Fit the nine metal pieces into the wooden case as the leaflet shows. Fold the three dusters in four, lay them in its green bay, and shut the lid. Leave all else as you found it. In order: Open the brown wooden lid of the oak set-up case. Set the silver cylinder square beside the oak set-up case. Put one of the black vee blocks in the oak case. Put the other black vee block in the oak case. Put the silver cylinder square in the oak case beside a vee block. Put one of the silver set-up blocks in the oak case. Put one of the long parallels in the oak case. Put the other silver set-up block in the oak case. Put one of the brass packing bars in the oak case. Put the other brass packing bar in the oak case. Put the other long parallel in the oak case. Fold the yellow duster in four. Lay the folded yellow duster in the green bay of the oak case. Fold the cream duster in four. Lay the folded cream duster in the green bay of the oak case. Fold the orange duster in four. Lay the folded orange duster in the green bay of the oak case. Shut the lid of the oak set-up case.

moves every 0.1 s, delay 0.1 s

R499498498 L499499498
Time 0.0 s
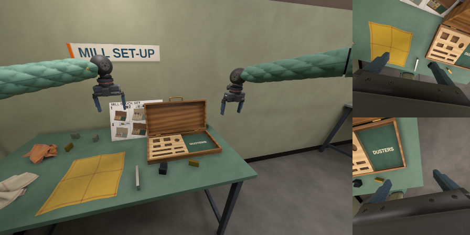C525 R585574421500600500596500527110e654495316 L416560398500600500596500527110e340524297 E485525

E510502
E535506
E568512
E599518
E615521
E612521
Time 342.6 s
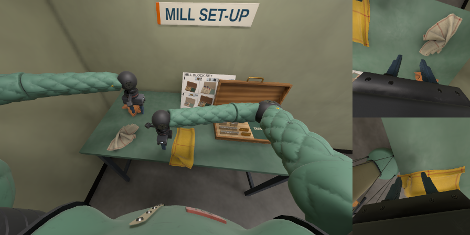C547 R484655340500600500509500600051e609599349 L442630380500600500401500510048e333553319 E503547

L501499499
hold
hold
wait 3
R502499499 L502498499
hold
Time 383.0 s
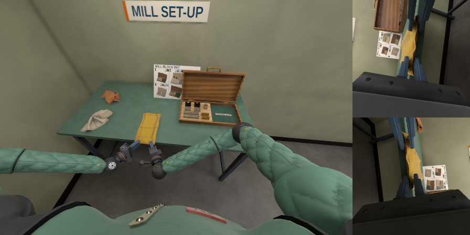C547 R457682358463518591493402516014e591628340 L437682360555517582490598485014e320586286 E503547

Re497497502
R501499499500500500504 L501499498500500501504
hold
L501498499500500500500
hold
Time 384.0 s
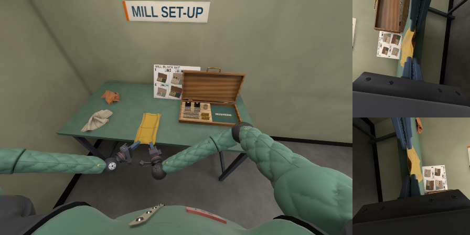C547 R457682358463517591493401516003e590628341 L437682360555517582490599486003e320586286 E503547

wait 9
R501497499498500500500 L500497499498500500500
R501494500496500500500 L500494500497500501500
R501490500494500501500 L501489500495500501500
R500486500493500501500 L501486500493500501500
R501482500491500501500e505489506 L500482501491500501500
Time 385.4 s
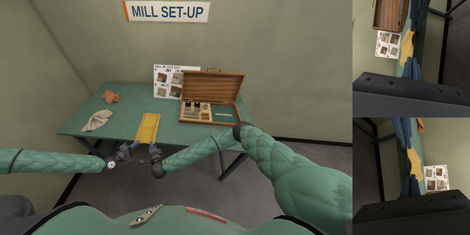C547 R457680358463521590493402520003e592627341 L437680360555521581490598482003e319584285 E503547

R501480501490500501500e506486508 L501480501490500501500
R501479503489500502500e507485508 L501480502489500501500
R501480503489500502500 L501480503489500501500
R501480505489500501500 L502479504489500501500
R501480506489500501500 L502479505489500502500
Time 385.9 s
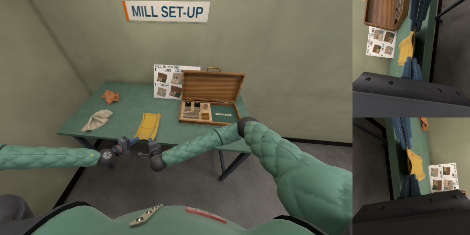C547 R457671359462536585496407537003e596621344 L437671362554536576488593465003e315575280 E503547

R502480507489500501500 L502479507489500502500
R502480507489500501500e507482508 L502480507489500501500
R502479508489500501500e506480509 L503480508489500501500
R502480509489500501500e506480508 L503480508488500501500
R502480508489500502500e507482507 L503480508488500501500
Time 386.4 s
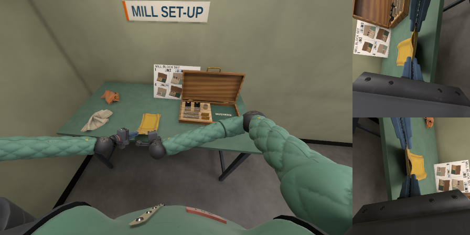C547 R457661363461552576497416555003e600612347 L437661365553551568486584447003e313566279 E503547

R502480508489500502500 L502481508489500501500e502480511
R502481508489500501500 L502481508489500502500e503482512
R502479509489500501500 L502480508489500502500e504480514
R503481508489500501500 L502481508489500501500e505480516
R503480509489500501500e504487503 L502480508488500501500e506479516
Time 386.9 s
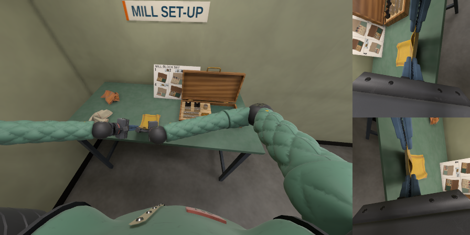C547 R458652368460565565499429570003e604603350 L438652370552565556484571432003e314556283 E503547

R503481508489500501500e505484505 L503481508488500501500e507480518
R503480509488500502500e505481506 L504480508488500501500e508481518
R504479510489500501500 L504480509489499502500e508484518
R504480509489500501500 L505480509489500502500e507488517
R505475511489500501500 L506476511489500501500e508492517
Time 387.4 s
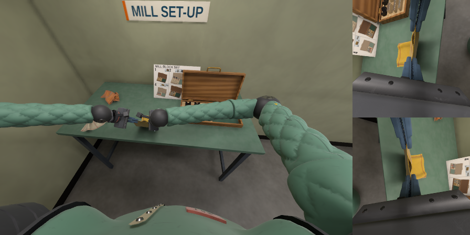C547 R459642373459576551500444583003e607594352 L439642375551575542483556419003e316547288 E503547

R506472514489500502500 L507472513488500501500e507495517
R508471516489500502500 L508470514488500501500e508497519
R508470516489499501500 L509470515489500501500
R508470516489499501500 L510471516489500501500
R509471516489500501500 L509471516489500501500
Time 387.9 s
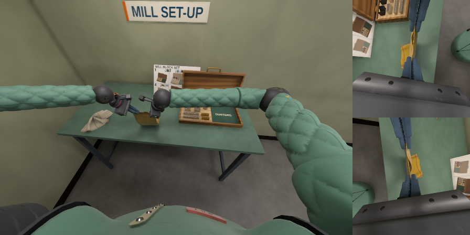C547 R462630381457583535501462592003e611583353 L442630382549583526482539409003e319544295 E503547

R509471517489500501500 L509471515489500501500
R509471516489500501500 L509470516489500501500
R510472515489500501500 L510472515489500502500e519486529
R512473514489500502500 L513472514489500502500e522484531
R515475513489500502500 L516474513489500501500e523485531
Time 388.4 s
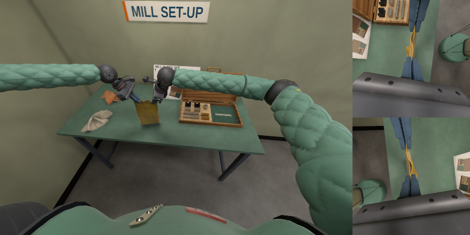C547 R466616389455588518501481598003e614575354 L446615391547588509482519404003e326537306 E503547

R518475512490500501500 L518476511490500501500
R523475511493500500500 L523476511493500501500
R526477510 L526477509
R519484505499500500500 L519484505
hold
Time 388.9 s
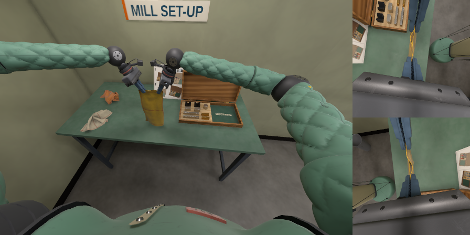C547 R475603396454589505502495600003e619569351 L456603397546589496481505402003e336529318 E503547

L500498499
R499499499
hold
hold
hold
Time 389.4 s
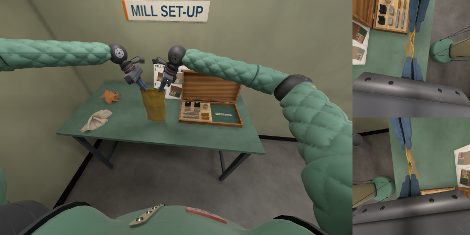C547 R477601397454589505501495600003e620569351 L457601398546589496482505402003e337528319 E503547

R504498499 L503498498
hold
hold
hold
hold
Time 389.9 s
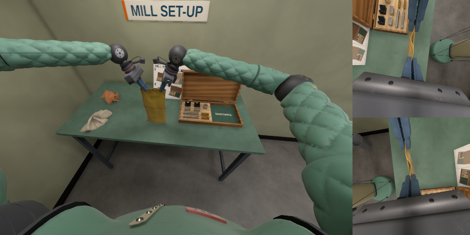C547 R477601397454589505502495600003e620569351 L457601398546589496481505402003e336528319 E503547

hold
R516492501e508497496 L516492502499500500500e516493517
R531485504499500501500e519494491 L531485504
R541481506 L541481505499500501500
R541483504 L541482505
